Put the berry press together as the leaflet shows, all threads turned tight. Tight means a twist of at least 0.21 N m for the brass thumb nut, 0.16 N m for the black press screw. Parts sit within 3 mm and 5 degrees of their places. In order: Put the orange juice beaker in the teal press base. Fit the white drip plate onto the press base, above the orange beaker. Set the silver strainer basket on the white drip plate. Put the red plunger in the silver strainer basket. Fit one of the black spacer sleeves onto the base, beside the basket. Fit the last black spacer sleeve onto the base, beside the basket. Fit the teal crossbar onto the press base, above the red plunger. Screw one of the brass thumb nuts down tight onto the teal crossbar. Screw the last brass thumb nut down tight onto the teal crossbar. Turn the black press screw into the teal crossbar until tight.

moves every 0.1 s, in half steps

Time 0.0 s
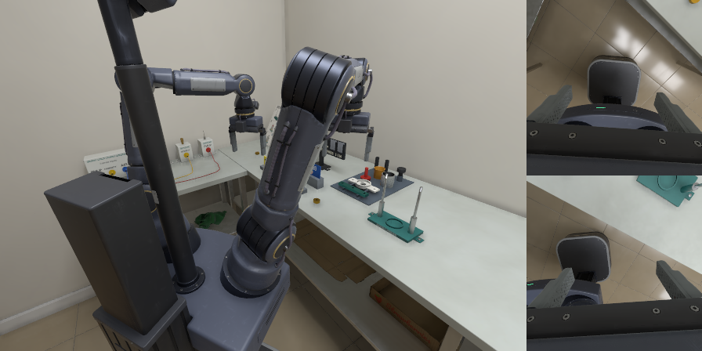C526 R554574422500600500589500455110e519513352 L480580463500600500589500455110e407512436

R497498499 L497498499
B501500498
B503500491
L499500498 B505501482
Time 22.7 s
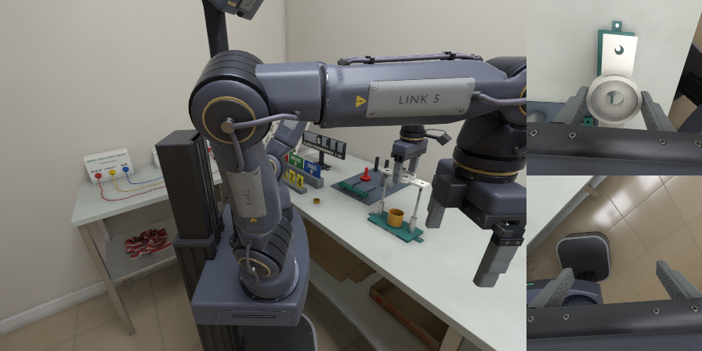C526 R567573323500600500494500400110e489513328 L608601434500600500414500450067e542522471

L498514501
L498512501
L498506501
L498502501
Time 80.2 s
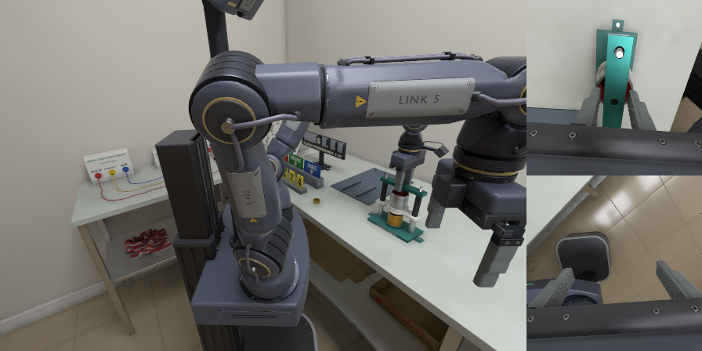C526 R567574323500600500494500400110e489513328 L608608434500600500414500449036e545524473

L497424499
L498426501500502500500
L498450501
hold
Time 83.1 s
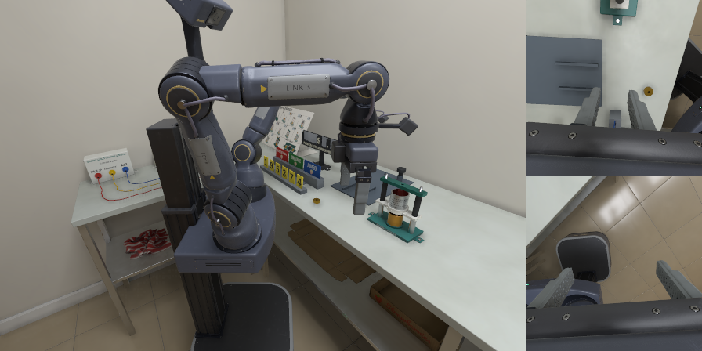C526 R542574366500600500493500400110e463513372 L584594476500600500413500451036e517522516

L479506588500462500500
L472508615498450501500
L468510634500440500500
L467512635500440500500
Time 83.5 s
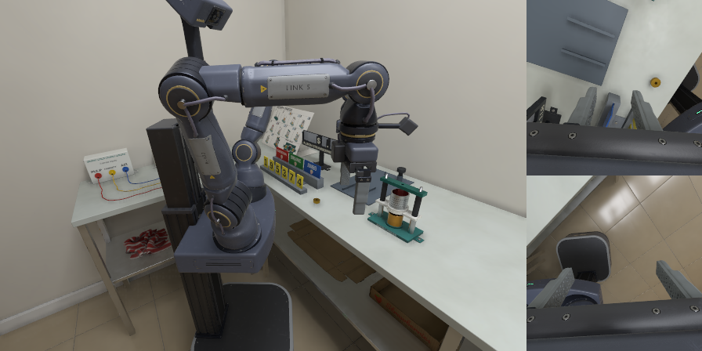C526 R541573366500600500493500400110e463513372 L579596496500600500432500427046e506519524

L467512635500440500500
L468512634500440500500
L469510635500440500500
L468510634501440502500
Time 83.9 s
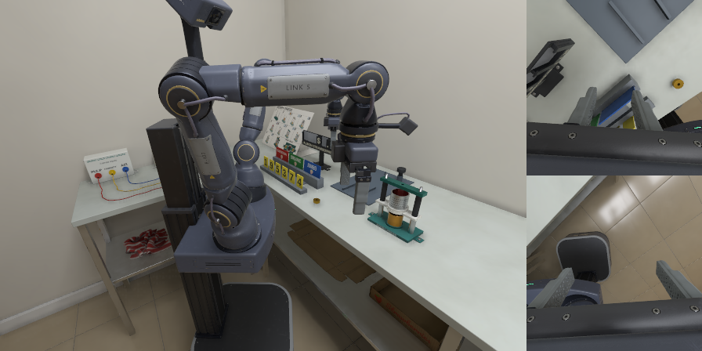C526 R542573366500600500493500400110e463513372 L572599527500600499475499403046e497517529

L468510636501440502500
L468512636502440499500
L468512634502440499500
L466512630500440500500
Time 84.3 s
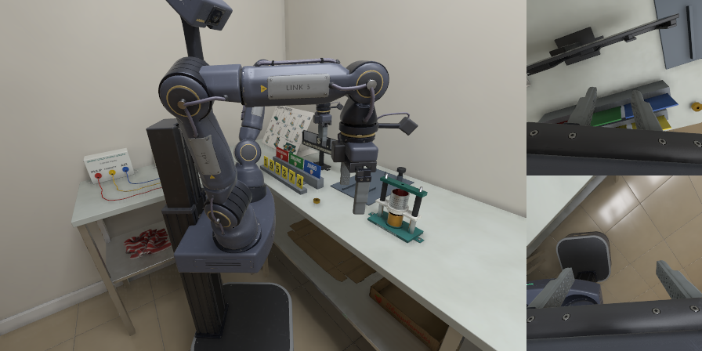C526 R542573366500600500493500400110e463513372 L567601552500600500513500401046e495518532

L458512628500440500500
L447512620501442502500
L424510608503438501500
L404510594502440499500
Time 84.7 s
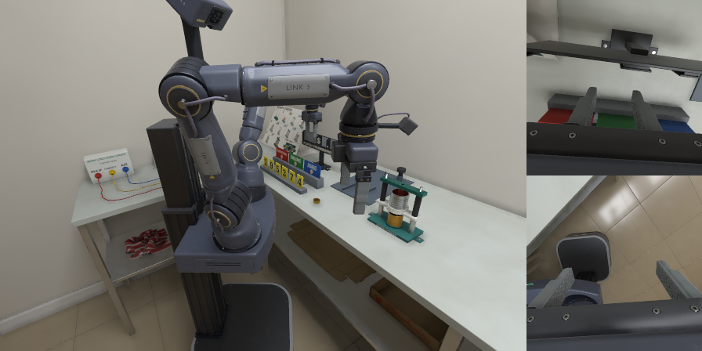C526 R542573366500600500493500400110e463513372 L555604581499600500559500420046e496520536

L394510584502440499500
L389512584500440500500
L390512582500440500500
L391510583500440500500
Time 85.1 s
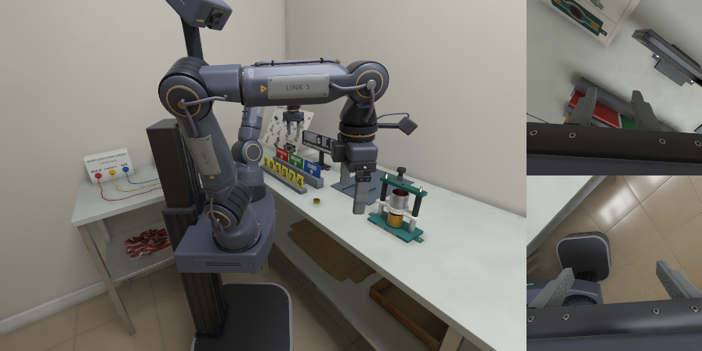C526 R542573366500600500493500400110e464513372 L532607599500600499588499453046e492520538

L391510583501440502500
L391510583501442502500
L387512584501440502500
L390512582500440500500
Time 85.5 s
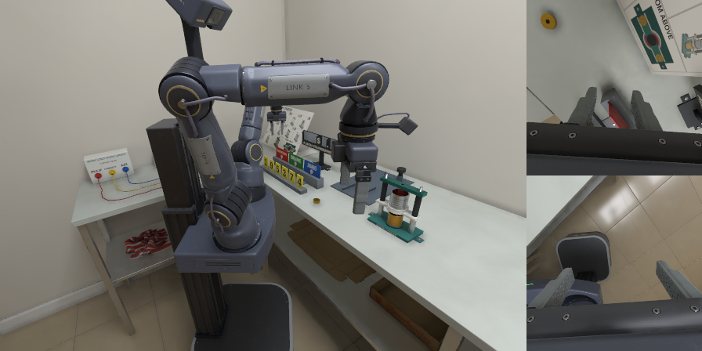C526 R542573366500600500493500400110e464513372 L510609617500600499600500494046e494524545

L389512584502440499500
L394512580502444499500
L401522573501446502500
L419538560501456502500
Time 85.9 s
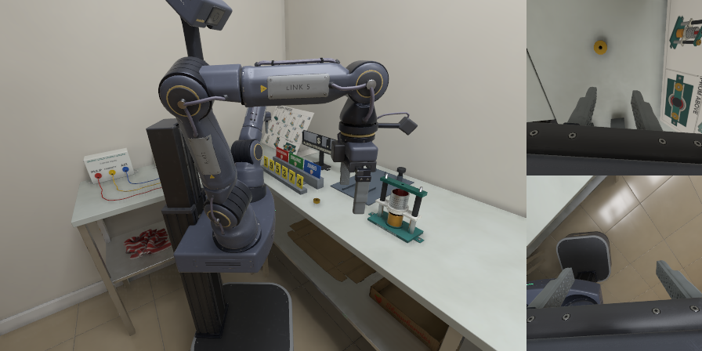C526 R542573366500600500493500400110e464513372 L490612632500600499595500531046e494535559

L443558542502470499500
L464574525502482499500
L485588511501492502500
L496596500501496502500
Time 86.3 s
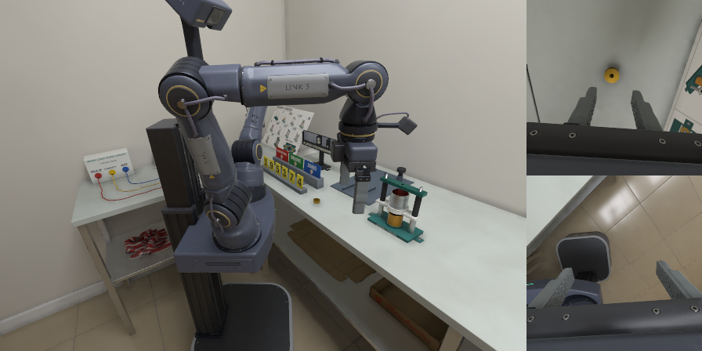C526 R541573366500600500493500400110e464513372 L479628641500600499587500550046e493546568

L499584498
L499560498
L499532498
hold
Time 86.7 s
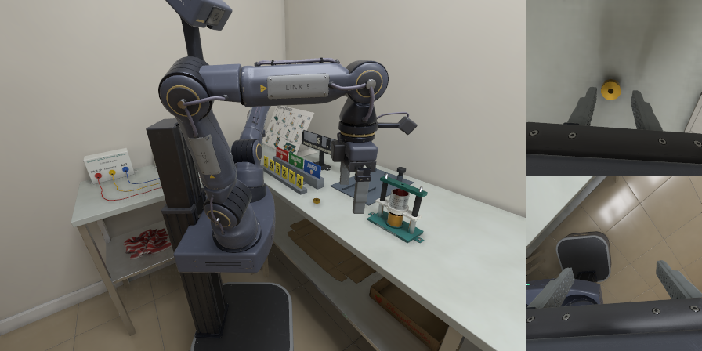C526 R541573366500600500493500400110e464513372 L479642641500600500586500551046e494551571

hold
hold
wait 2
L500496496
hold
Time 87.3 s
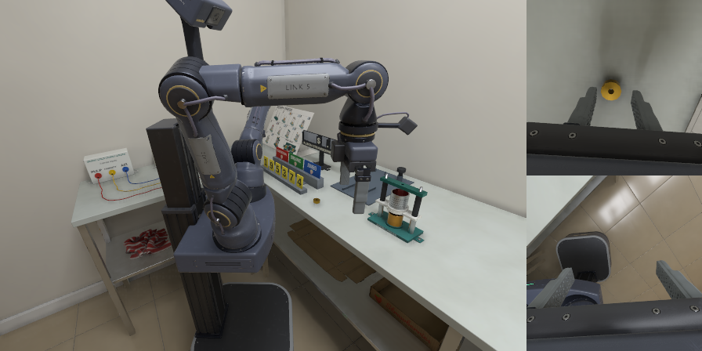C526 R541573366500600500493500400110e464513372 L479642641500600500586500551046e494551571

hold
hold
L495510496
L493524495
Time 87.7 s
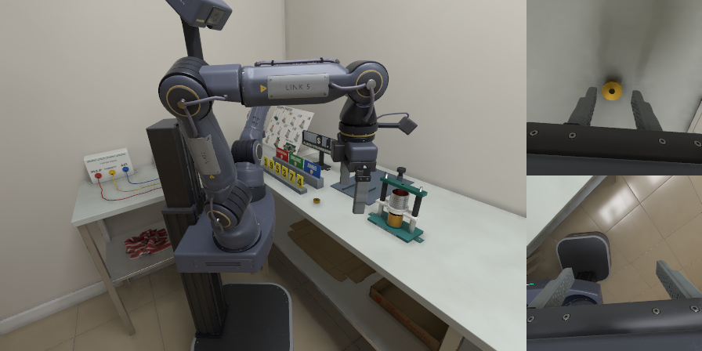C526 R541573366500600500493500400110e464513372 L479643640500600500586500551046e494551571

L493532495
L496530498
L499518498
L499506498
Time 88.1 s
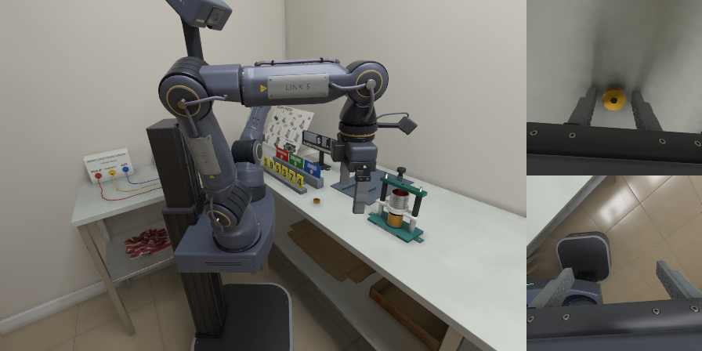C526 R541573366500600500493500400110e464513372 L478648640500600500586500551046e494553572

hold
L498498497500500500479
hold
hold
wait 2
